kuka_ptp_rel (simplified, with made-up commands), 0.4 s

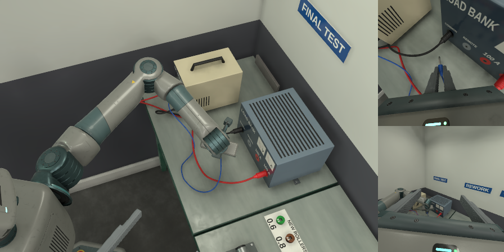R joints 87 21 -19 128 -103 79 40, 466 7 582, 40 91 -7, 91 -41 -7, 128. L joints 104 69 -112 111 -112 94 124, 541 552 54, 7 45 -89, 99 -16 0, 13. Torso joints 602. Base. Camera 559 -203 1250, -11 57 -81, 98 18 -1

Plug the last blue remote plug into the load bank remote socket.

L: PTP_REL {A1 0.42, A2 6.46, A3 0.74, A4 4.28, A5 -6.30, A6 -9.92, A7 -24.36}
L: GRIP(0.2)
